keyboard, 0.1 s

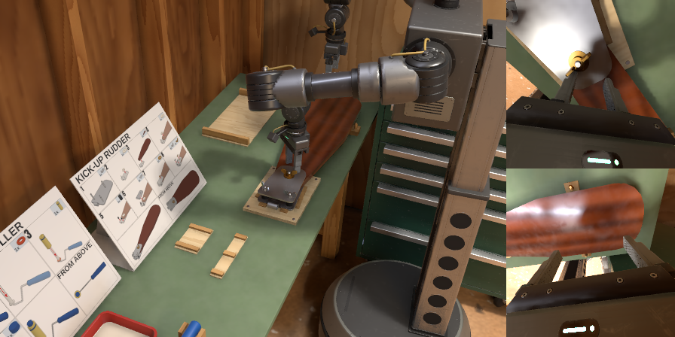R 283 921 1834, 0 100 0, 33 0 95, 110. L 130 1057 1462, 0 100 -1, -37 1 93, 47. Base. Camera 1124, 0 59 81, 100 0 0

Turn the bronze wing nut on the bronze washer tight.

L> a7 s7 q1
